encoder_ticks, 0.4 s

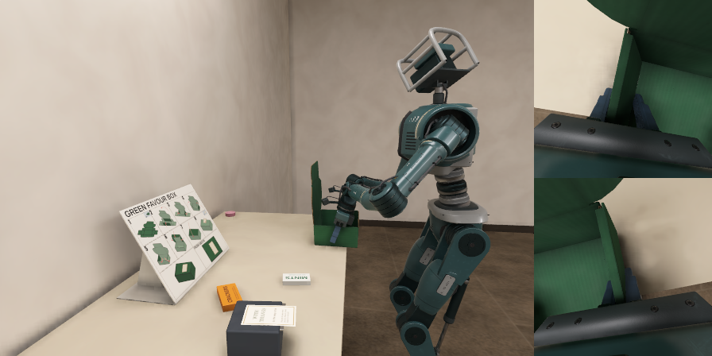R joints 10 20 -39 112 8 -91 44, 405 -124 803, 36 -1 -93, -2 -100 0, 9. L joints 45 35 -80 110 31 -81 74, 412 108 810, 34 0 -94, -2 -100 -1, 38. Torso joints 445. Base. Camera 345 1390 1266, 25 -96 -16, -97 -25 -4
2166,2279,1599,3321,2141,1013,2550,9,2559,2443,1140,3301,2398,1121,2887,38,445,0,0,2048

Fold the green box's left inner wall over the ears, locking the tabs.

2162,2281,1596,3314,2139,1028,2548,1,2556,2457,1144,3306,2401,1129,2882,22,445,0,0,2048
